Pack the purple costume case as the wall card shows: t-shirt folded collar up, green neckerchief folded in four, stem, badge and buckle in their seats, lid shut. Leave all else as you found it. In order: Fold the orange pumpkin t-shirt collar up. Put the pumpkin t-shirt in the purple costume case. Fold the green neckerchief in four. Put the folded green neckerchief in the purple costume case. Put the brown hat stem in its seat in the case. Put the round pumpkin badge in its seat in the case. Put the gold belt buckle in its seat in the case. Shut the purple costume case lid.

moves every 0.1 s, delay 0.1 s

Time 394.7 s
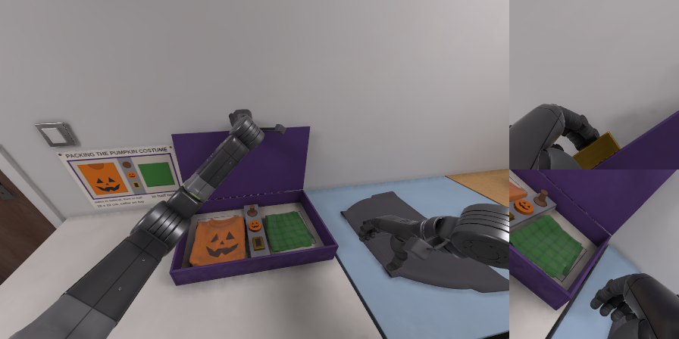C532 R581603316500600500477500597068t515506624i521588625m504588626r487589622l472591609e637570234 L494553411490570571511571431021t516469623i524432625m506435624r490460562l479461556e448579317 E506530

L501497482501500500500r500500497l500500498
L502497481r500499497l500500498
L502498482501500500500t500497500i499503500m500503500l500499498
L502497482t500498500m500502500
L501498482t500497500i500503500m500503500r500499499l500499499
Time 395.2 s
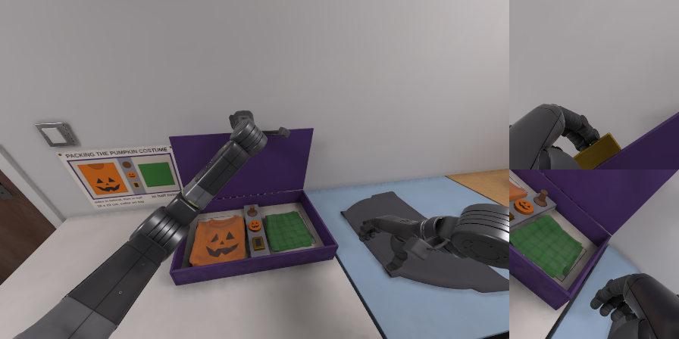C532 R581603316500600500477500597068t515506624i521588625m504588626r487589622l472591609e637570234 L495552402489569572511573432018t515468623i523434625m506436624r490459558l478460553e447583316 E506530

L502499481501500500500i500503500r500499499l500499499
L502500482t500503501i501499501m500499501r500501507l501501506e496504499
L502499482t500502501m500499501r500501508l501502507e497503499
L501499482501500500500t500497500i500501500m500501500r500500505l500501504
L501500482t500501500i500501500m500499500r500500503l500500502
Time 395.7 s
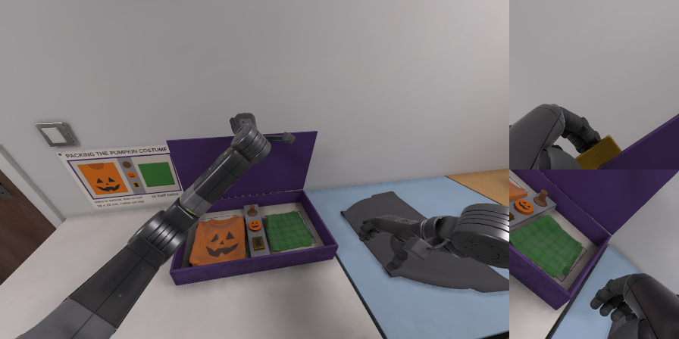C532 R581603316500600500477500597068t515506624i521588625m504588626r487589622l472591609e637570234 L496552394489568573511574433017t515468624i524435625m506437625r490460564l479461558e446585315 E506530

L501501482i500502500m500500501
L501501482t500502501m500500501
L502501482501500501500
L502502482t500499500i500501500m500501499
L501502484m500501500
